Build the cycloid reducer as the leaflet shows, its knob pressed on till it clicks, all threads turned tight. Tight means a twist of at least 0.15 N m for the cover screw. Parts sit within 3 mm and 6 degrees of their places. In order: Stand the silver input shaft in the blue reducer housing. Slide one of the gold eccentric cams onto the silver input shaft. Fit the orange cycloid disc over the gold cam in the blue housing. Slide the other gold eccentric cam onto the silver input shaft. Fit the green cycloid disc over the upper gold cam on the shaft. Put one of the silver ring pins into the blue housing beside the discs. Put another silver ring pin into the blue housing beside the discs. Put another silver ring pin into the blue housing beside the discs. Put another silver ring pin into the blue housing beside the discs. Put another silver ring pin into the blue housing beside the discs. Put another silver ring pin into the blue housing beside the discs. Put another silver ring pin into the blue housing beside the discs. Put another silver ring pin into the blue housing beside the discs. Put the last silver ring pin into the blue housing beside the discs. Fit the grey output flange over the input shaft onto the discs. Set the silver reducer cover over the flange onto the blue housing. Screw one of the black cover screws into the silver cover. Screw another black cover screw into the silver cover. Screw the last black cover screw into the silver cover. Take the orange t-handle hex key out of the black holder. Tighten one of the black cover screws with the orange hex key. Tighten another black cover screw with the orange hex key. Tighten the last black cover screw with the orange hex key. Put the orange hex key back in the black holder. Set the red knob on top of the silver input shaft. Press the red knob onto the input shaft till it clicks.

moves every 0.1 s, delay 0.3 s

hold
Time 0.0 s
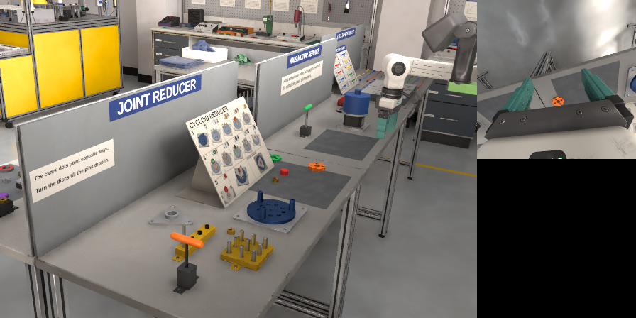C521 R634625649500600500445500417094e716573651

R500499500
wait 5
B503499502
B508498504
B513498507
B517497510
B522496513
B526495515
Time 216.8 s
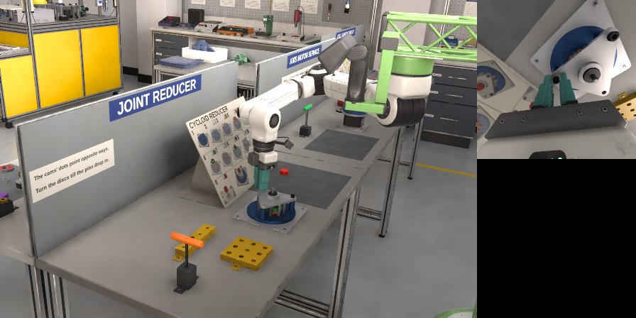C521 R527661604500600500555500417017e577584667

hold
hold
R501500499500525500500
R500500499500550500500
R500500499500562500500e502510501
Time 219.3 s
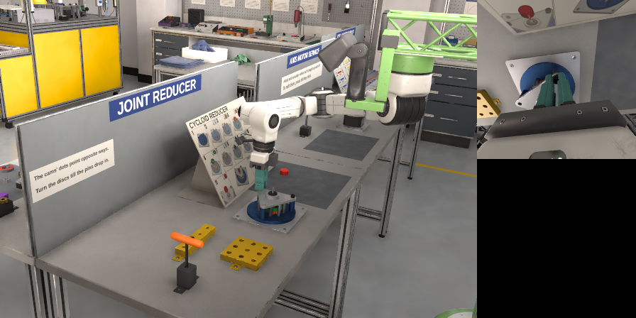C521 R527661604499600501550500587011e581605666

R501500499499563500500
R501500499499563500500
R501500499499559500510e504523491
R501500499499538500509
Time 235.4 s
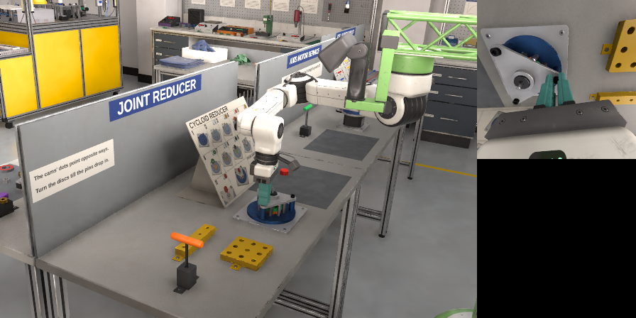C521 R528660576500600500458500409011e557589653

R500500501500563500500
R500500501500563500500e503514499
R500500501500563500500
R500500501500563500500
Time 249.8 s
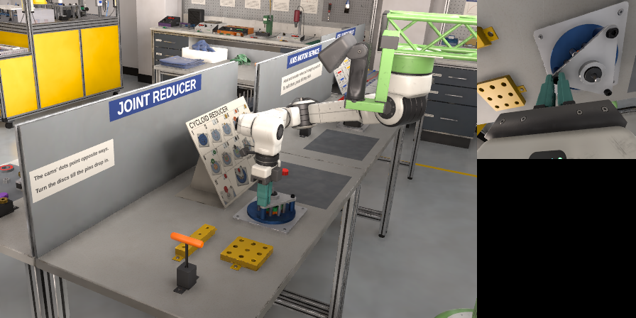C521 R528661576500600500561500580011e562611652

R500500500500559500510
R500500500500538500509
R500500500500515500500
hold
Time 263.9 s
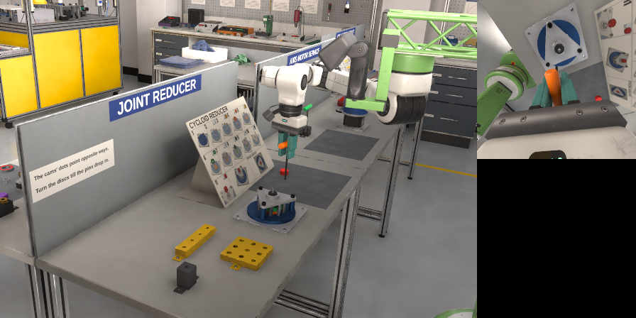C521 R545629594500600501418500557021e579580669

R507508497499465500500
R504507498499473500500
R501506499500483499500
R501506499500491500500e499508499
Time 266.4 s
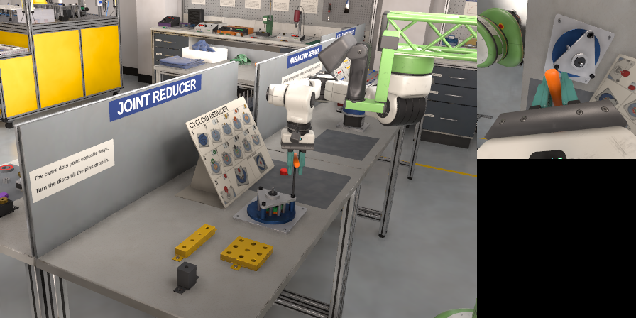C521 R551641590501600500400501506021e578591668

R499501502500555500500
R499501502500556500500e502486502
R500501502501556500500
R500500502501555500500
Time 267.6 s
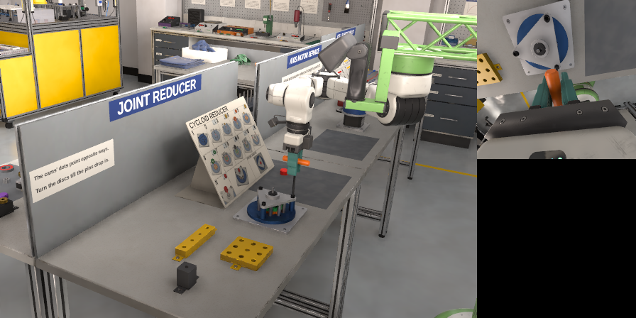C521 R551641592500600500549500587021e580588669

R500500500
hold
hold
R500499500500498500500
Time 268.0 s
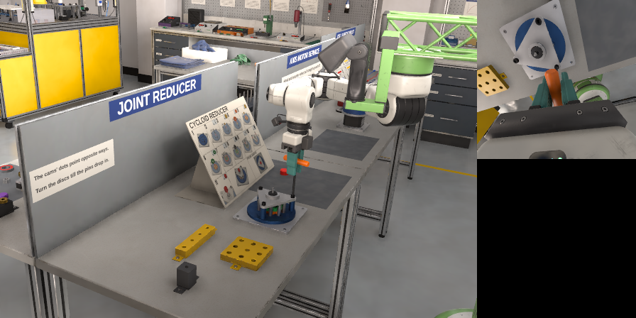C521 R551641592500600500560500580021e580589669

R500498500500495500500
R501493500
R501488500500497500500
R500489500500494500500
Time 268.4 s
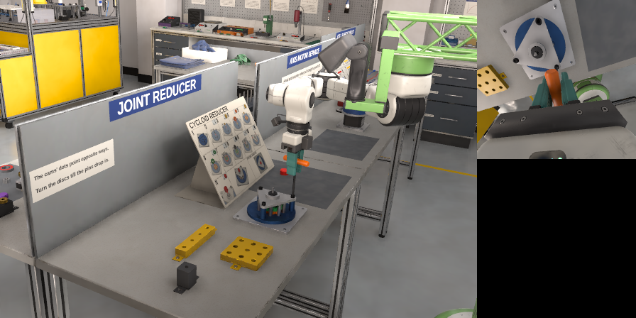C521 R551641592500600500559500581021e580589669

R499491499500486499500
R496490497500473500500
R493488495500461500500
R489487491500453500500
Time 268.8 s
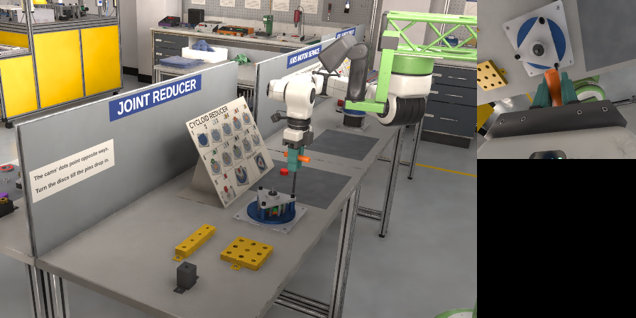C521 R551638592500600500553500585021e580587669

R485487487500449500500e479497488
R482488484500447500500
R479491482500446500500e476483484
R478494481500446500500e477481484
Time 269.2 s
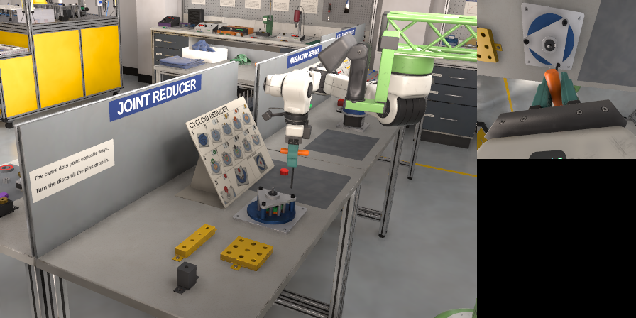C521 R548633590500600500506500600021e576584667

R477496482500446500500
R479499482499447500500
R481503483499447500500
R484506487500449501500
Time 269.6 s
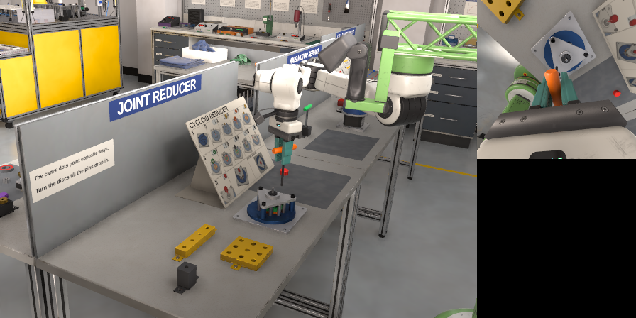C521 R539629583501600501435500576021e566579661

R487508490500452501500
R492508494500460500500
R496508496500469500500
R499507499500480500500
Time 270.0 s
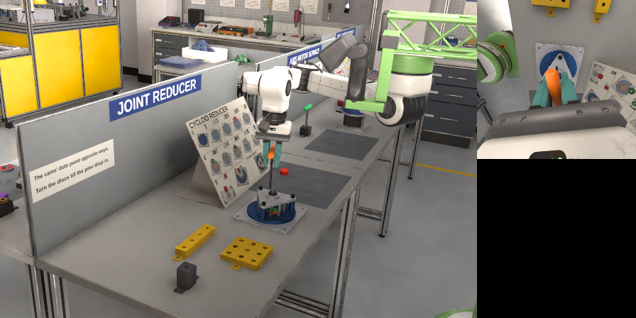C521 R531630577500600501401500511021e558580654

R500506500500489500500
R500503500500495500500
R500501500
hold
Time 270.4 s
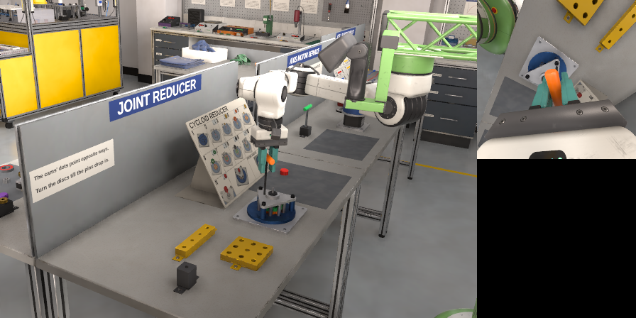C521 R529634575500600500406500466021e556583652

hold
hold
hold
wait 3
R501506500
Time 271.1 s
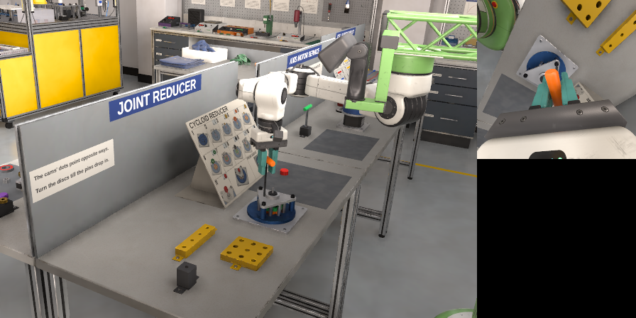C521 R529635575500600500408500461021e556583652

R501513500500501500500
R500514500500502500500
R500510499500505500500
R500505499500510500500e500508500
R500502500500516500500
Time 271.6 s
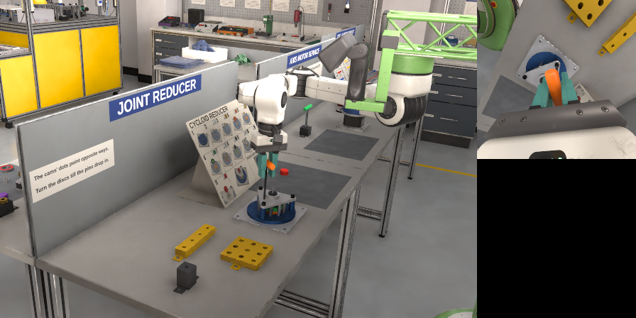C521 R529638575500600501407500462021e556585653

R499501500500520500500
R499502500500524500500
R499503500500532500500
R499502500500540501500
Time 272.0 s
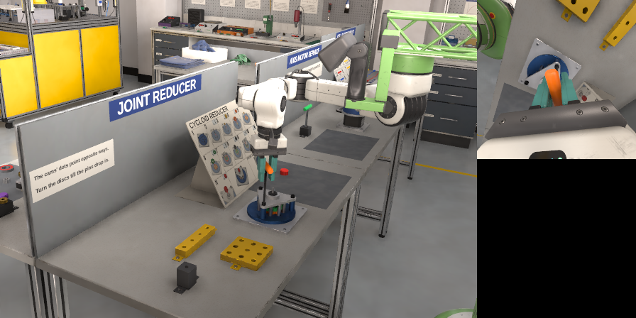C521 R529640575500600501402500479021e556587652

R499501501500548500500
R498500501500553500500
R499500502500555500500e501507500
R499500502500555500500
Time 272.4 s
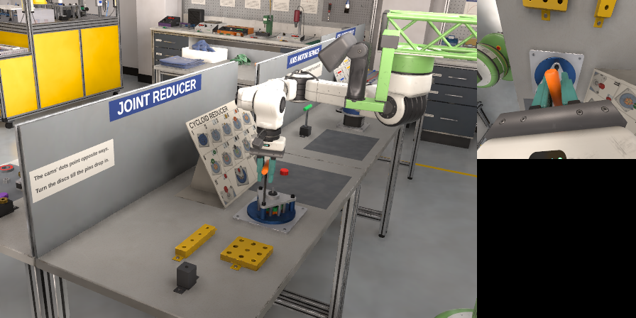C521 R528641575500600501404499527021e556588652

R500500502500555500500
R500500502500555500500
R500500502500552500500
R501500502500548500500
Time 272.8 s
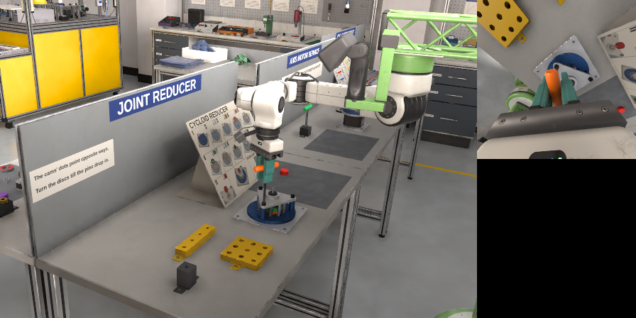C521 R527641576500600500451500587021e557590653

R501500502501541500500
R501500501500532500500
R501500501500522499500
R501500501500515499500e500505499
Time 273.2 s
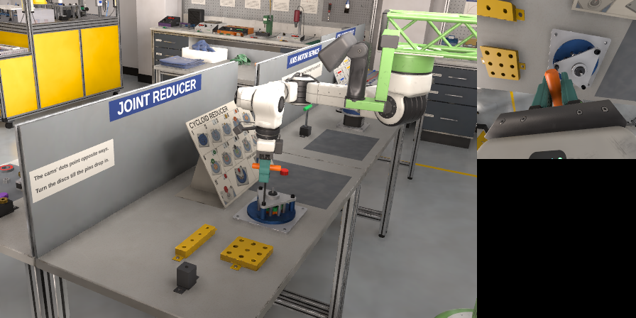C521 R527641577499600500520500598021e557591653

hold
hold
hold
R501499500500498500500
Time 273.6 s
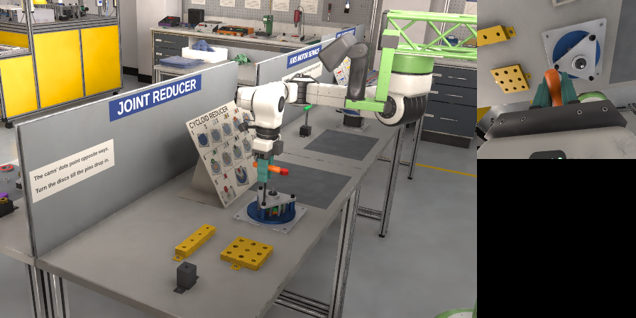C521 R528641577500600500546500589021e557592653

R501497500500495500500
R501492500
R500487499
R497486494
R492487486
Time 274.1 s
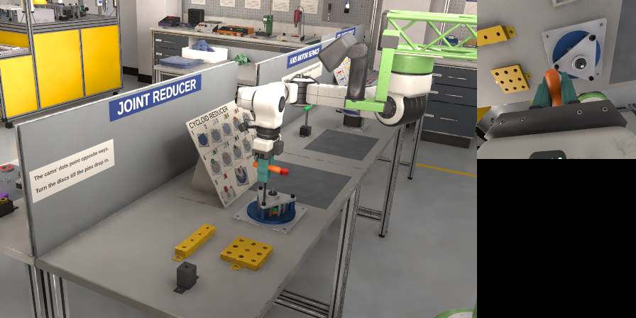C521 R528641577499600500544500590021e558592653

R484488472
R477489460
R473492453500501500500
R472494451
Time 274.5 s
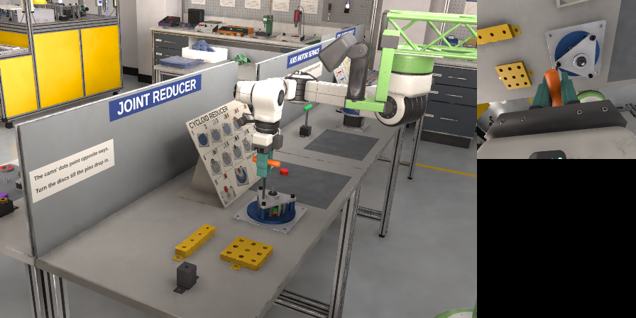C521 R526636574500600500543500590021e555589651

R471496451
R472497451
R472499451e479500449
R472500450
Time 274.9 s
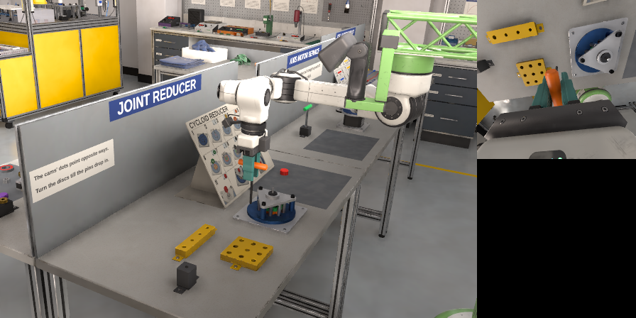C521 R515632557500600500544499590021e541585634

R471501450500501501500
R471501451
R471502451
R471504451
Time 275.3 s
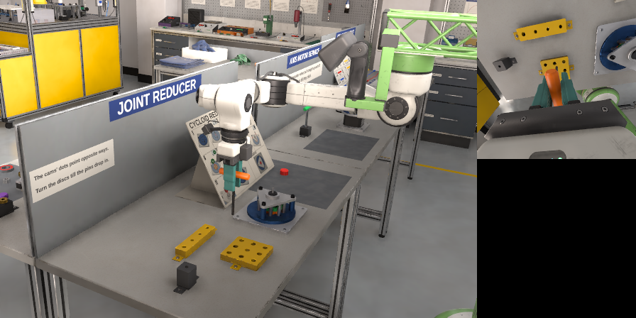C521 R503632536501600500544499590021e531583613

R472506451
R472507453499501501500
R475509458
R479511466
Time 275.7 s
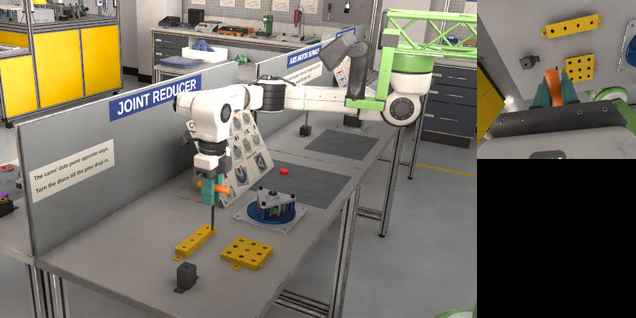C521 R491633516501600501545499590021e527582589

R487513479
R493512491
R497507498
hold
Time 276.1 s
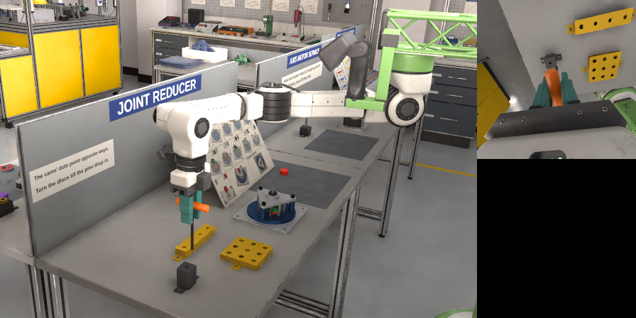C521 R480636499501600500545500589021e529581565

hold
R500500501
hold
hold
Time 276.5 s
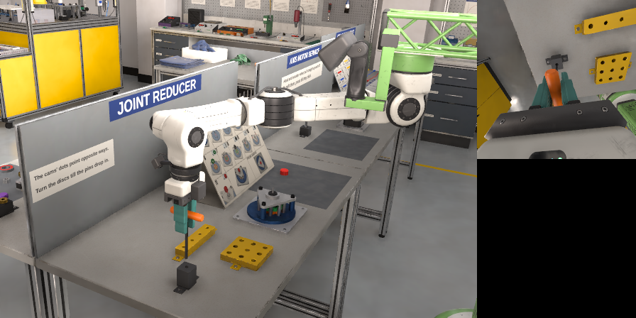C521 R479640496500600500545500589021e530583561

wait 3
R501506500
R501513499500501500500
R501515500
R501512500
R500510500
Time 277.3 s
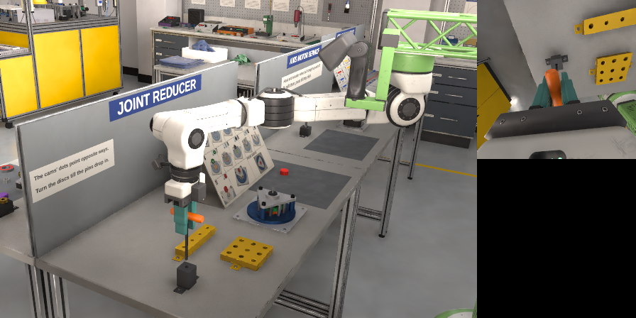C521 R479641496500600500545500589021e530583561

R500513499
R501520499
R501525499
R500521499
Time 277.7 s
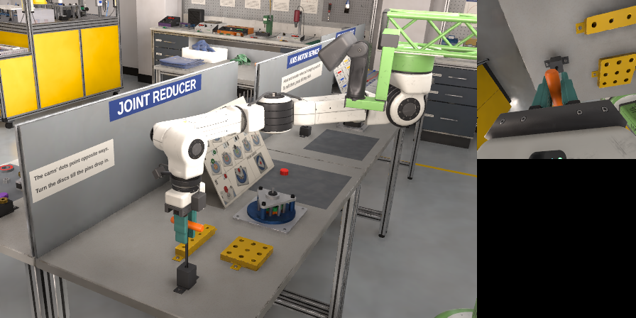C521 R479647496500600500546500589021e530586561

R500514500
R501506500
hold
hold
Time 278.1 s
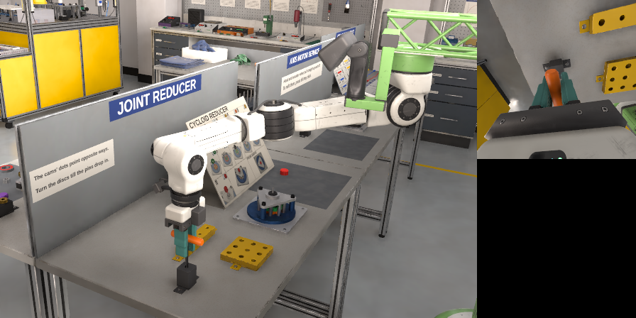C521 R479656496500600500546500589021e531591560

R500499500500500499513
hold
hold
hold
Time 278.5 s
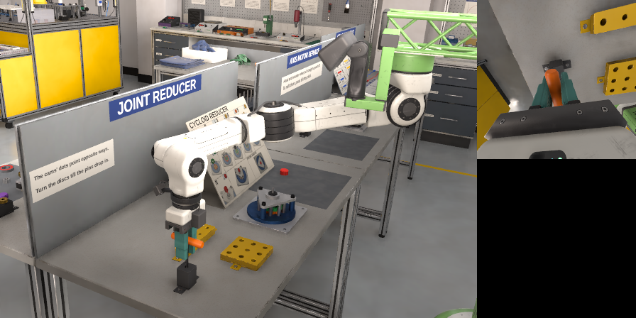C521 R479657496500600500546500589021e531592560

hold
hold
hold
hold
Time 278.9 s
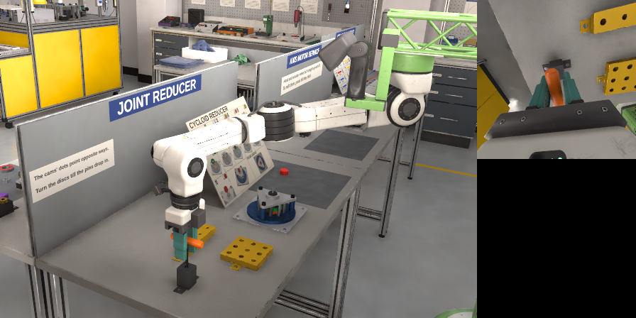C521 R479657496500600500546500589032e531592559

hold
hold
hold
hold
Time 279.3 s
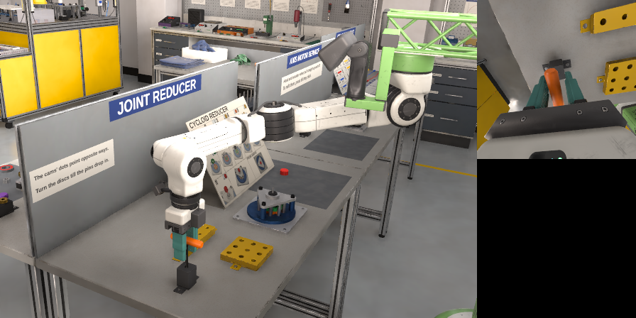C521 R479657496500600500546500589034e531592559

hold
hold
R500490500
R500480500
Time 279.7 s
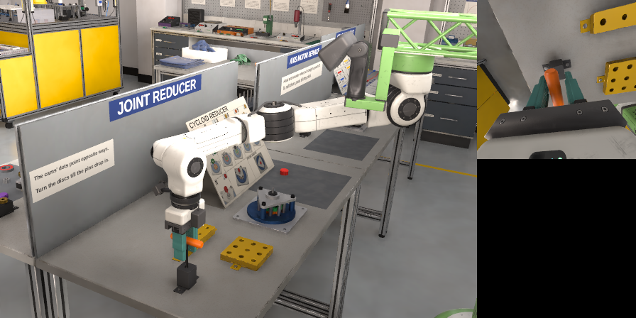C521 R479657496500600500546500589034e531592559

R500465500
R501457500500500500514
R502459502
R504470509500499500500
